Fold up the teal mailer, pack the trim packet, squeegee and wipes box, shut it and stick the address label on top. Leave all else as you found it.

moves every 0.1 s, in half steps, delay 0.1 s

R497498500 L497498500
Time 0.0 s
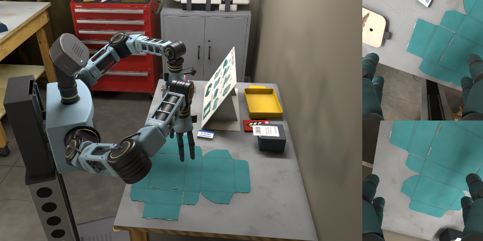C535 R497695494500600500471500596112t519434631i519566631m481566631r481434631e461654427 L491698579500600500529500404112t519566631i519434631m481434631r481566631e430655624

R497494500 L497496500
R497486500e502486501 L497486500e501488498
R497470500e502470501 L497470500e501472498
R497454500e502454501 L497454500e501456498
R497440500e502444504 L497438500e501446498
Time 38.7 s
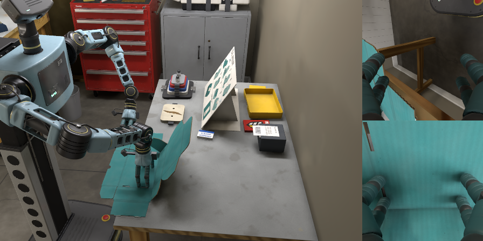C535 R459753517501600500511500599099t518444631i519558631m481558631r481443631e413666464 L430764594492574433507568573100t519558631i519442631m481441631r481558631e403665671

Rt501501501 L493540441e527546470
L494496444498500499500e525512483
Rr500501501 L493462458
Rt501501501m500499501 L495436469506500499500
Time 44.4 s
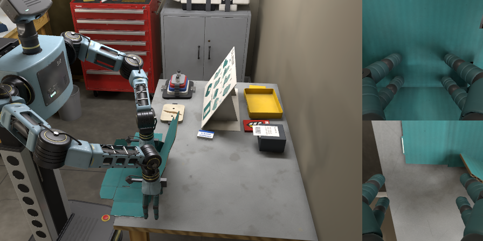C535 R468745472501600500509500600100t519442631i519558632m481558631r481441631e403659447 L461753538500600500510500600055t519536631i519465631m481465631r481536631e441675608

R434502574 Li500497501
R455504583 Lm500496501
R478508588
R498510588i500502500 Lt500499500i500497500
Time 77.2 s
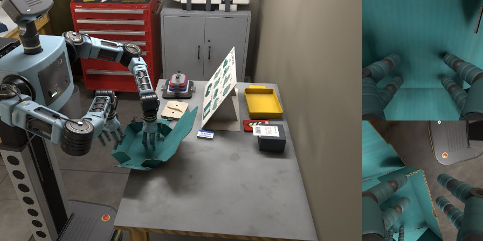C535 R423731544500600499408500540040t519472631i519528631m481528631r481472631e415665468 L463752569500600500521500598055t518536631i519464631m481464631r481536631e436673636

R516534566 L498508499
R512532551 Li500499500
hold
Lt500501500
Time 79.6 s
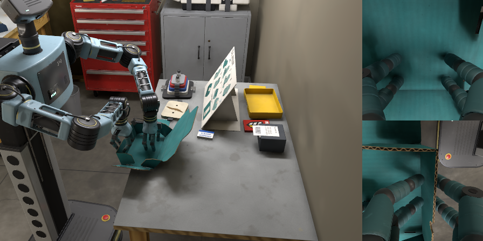C535 R433744551501600500402501520006t519495631i519517631m481517631r481495630e417669479 L463753569500600500521500598056t519536631i519465631m481464631r481536631e436674636

Rt500516490i500470483m500470484r500525483 L496422505e505462521
Ri500473485m500474485r500522485 L496394512497498500500t499499500i500501500
R496500492500498500500i500474485 L498394516479498505500i500502500
R497500483 L504410518461498509500
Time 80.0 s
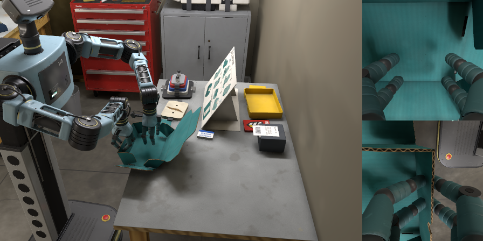C535 R434744551501600500402501520000t519498628i519511630m481512630r481499628e418669479 L463742570500600499520501598059t519537631i519462631m481463631r481536631e436669639

R499500464500496500500 L508424506445496512500t500499500
R500500446500496500500m500474485 L510434493437494511500i500501500
R498500427500494500500 L511448471433494511500
R499500416500492500500 L513464455433492511500
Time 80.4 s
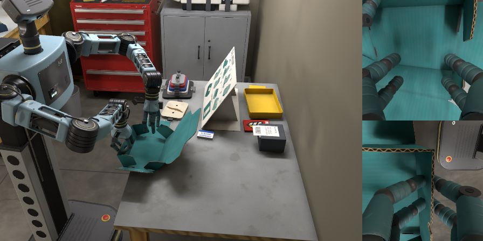C535 R434744546501600500402501518000t519498628i519511630m481512630r481499628e417669475 L464730570495596471518530594057t519536631i519463631m481463631r481536631e430665650

R498500410499492502500 L514478443433492511500
R500500408499492502500 L515484439433492511500
R499500413499494502500 L513488441431492510500
R499500420500494500500 L513488448431492510500
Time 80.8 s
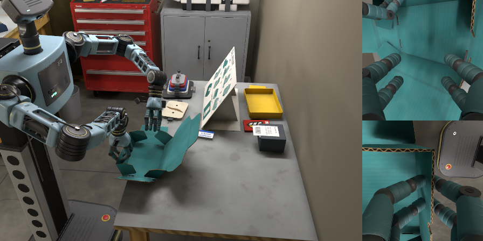C535 R434744532501600500401501514000t519498628i519511630m481512630r481499628e413666463 L466725561491578439512562578057t519536631i519463631m481463631r481536631e425668654

R498500434500494500500 L513490458431492507500e478550496
R499500447 L514492471434492506500
R499500467 L510502480452494505500
L505510486
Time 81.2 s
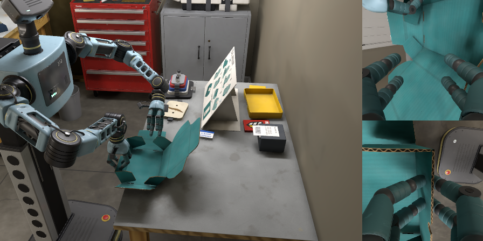C535 R434744521501600500401501511000t519498628i519511630m481512630r481499628e408665454 L468723554490551415506586551057t519536631i519463631m481463631r481536631e422675654

L500512490
hold
hold
hold
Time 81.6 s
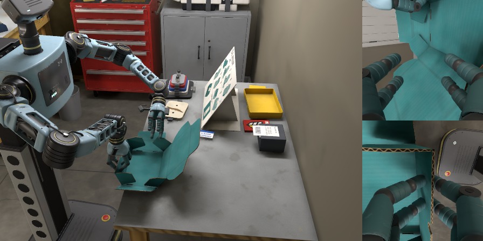C535 R434744520501600500401501510000t519498628i519511630m481512630r481499628e407664453 L468725552491544411505590544057t519536631i519463631m481463631r481536631e421679653

hold
hold
hold
R496500499
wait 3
R504500498502500511500t500517489i500469480m500469480r500525482 L500500500498498499500t500495500i500505500m500505500r500495500
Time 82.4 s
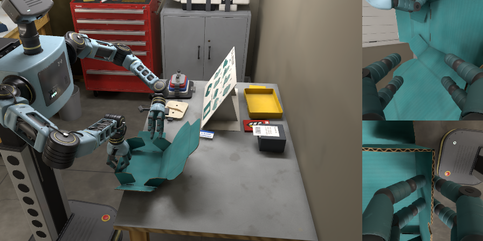C535 R434744520501600500401501511000t519498628i519511630m481512630r481499628e407664453 L468725552491544411505590544057t519536631i519463631m481463631r481536631e421680653

R512500497502500521500t500522484i500462471m500462471r500532473 L506502499
R518500496502500528500t500523483i500461469m500461469r500533471 L508502499t500495500i500505500m500505500r500495500
R521500498502500531500 L510502500500498500500t500495500i500505500m500505500r500495500
R521500498503500530500t500522484r500532472e517502527 L510502500500496500500t500496499i500506499m500506499r500494499
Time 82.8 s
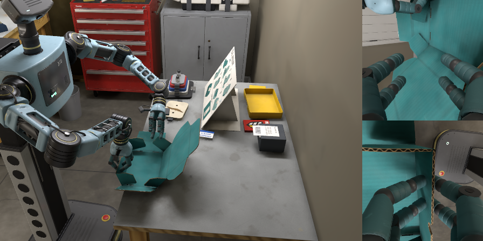C535 R436744520491600500401491510000t518499628i519511630m481512630r481499628e408665454 L469725552492544410505590543047t519531631i519468631m481468631r481532631e421680652

R518498498503500527500i500461468 L510504500t500487497i500520495m500520495r500480495
Lt500495499i500507499m500507499r500493499
R506498499500500510500 L503502500t500502501i500498501m500498501r500503501
hold
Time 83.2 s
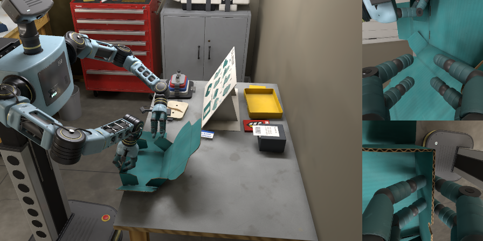C535 R438744520477597502403477510000t518499628i519511630m481512630r481499627e410665458 L471726552493544410504590543026t519522630i519480629m481480629r481519629e421680652

hold
hold
hold
L503506500i500499500
L506512499
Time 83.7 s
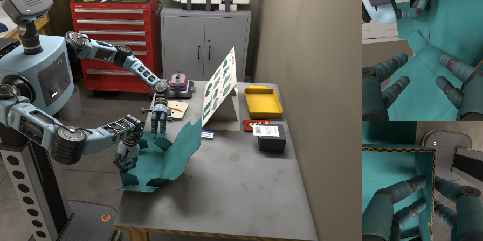C535 R439744520476597502403476510000t518499628i519511630m481512630r481499627e411665459 L471726552493544410504590543039t519528631i519473631m481473631r481528631e421680652

L500516500
L490512500
R500500500 L474510501
R501500498 L463506503
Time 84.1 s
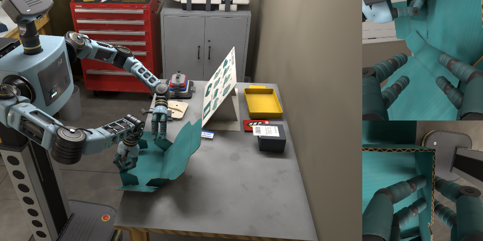C535 R439744520476597502403476510000t518499628i519511630m481512630r481499627e411665459 L471728552493543410504590543040t519528631i519472631m481473631r481528631e421682651

R503500500 L458508504
R504500498 L458510504
L459512502
R503500500t500521485m500461468r500531473 L462516502
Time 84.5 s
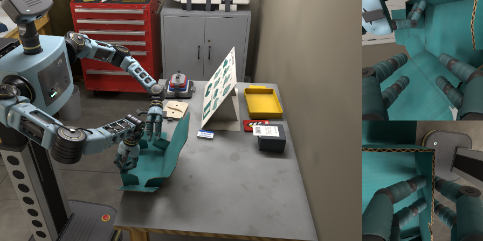C535 R439744520476597502403476510000t518499628i519511630m481512630r481500627e411665459 L465730553493544410504590543040t519528631i519472631m481473631r481527631e418681654

L461520499
L464522496
L474516496r500502500
hold
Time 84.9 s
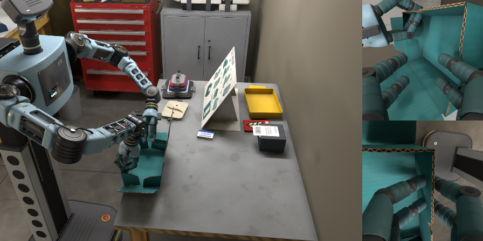C535 R440744520476597502403476510000t518499628i519511630m481512630r481499627e411665460 L460733553493544410504590544039t519527631i519472631m481473631r481527631e416682656

hold
Lt500503500r500503500
Lt500504500
hold
L496504499500500503500t501506501r500504501
R500498500 L496506499500498510500e508498496
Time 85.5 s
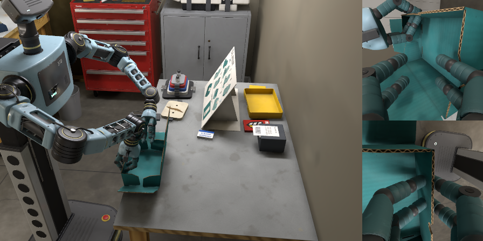C535 R440744520476597501403476510000t518498628i519511629m481512630r481499627e411665460 L459733553493544410504590544037t518525630i519472631m481473631r481527631e415682656

R501500498 L494506501500498520500t501507501
R503500500 L493508500500496527500
R503500500 L494510498502498528500t501507501
L494510498499498522500t501507501r500504500
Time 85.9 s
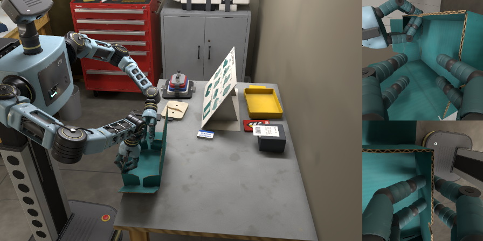C535 R440744520476597501403476510000t518498628i519511629m481512630r481500627e411666460 L459733553491544411497589545037t518526631i519472631m481473631r481528631e417681655

Rm500460467r500531474 L494508498t501508501
L494508498498500506500
Lt500509501
L494506498t500510501
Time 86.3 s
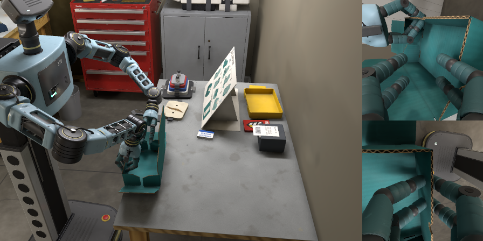C535 R440744519476597501403476509000t518498628i519510629m481512630r481500627e411666460 L459733553487544411489589545037t519526631i519472631m481473631r481528631e418682654

Lr500504501
Lt501511501
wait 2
Rt500519488i500465474m500464473r500527479 Lt500511501
Rt500508496i500484492m500483492r500512493
Rt500499500i500501500m500501500r500499500
Rt500497500i500503500m500503500r500497500 Lr500502500
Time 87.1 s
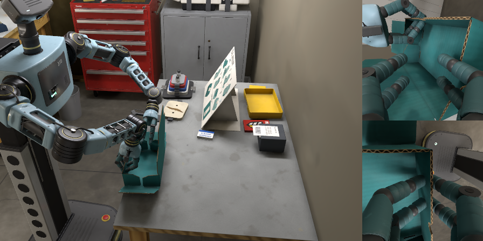C535 R440744520476597501403476510000t518497628i519511630m481512630r481499628e411666460 L459733553487544411489588545039t519527631i519472631m481473631r481529631e418681654

Rt500496500i500504500m500504500r500496500
Rt500482501i500515500m500515500r500480501 Lt500511501
Rt500474502i500522500m500523500r500473502
R498500499t500478502i500516501m500516501r500477503 Lr500501500
